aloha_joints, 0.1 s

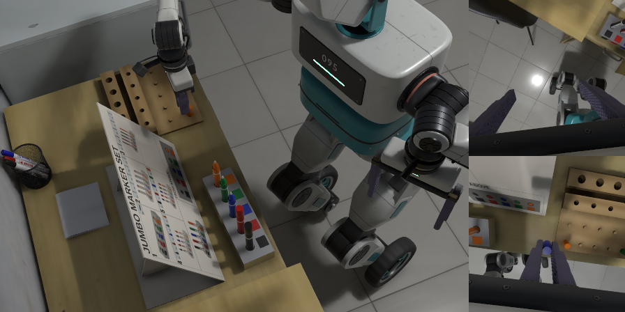R joints 96 64 -88 121 -84 96 -107, 380 -274 138, 0 -1 -100, -28 -96 1, 17. L joints 160 78 -115 128 -51 115 -105, 249 330 306, 0 0 -100, 33 -94 0, 128. Torso joints 276. Base. Camera 820 625 1398, -30 -46 -84, -79 61 -6
[2.797, 1.365, -2.007, 2.228, -0.881, 2.013, -1.834, 1.00, 1.674, 1.123, -1.528, 2.113, -1.464, 1.671, -1.859, 0.13, 0.276, 0.000, 0.000, 0.000]

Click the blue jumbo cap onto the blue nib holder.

[2.797, 1.366, -2.007, 2.228, -0.881, 2.013, -1.835, 1.00, 1.688, 0.959, -1.501, 2.056, -1.437, 1.688, -1.752, 0.00, 0.276, 0.000, 0.000, 0.000]
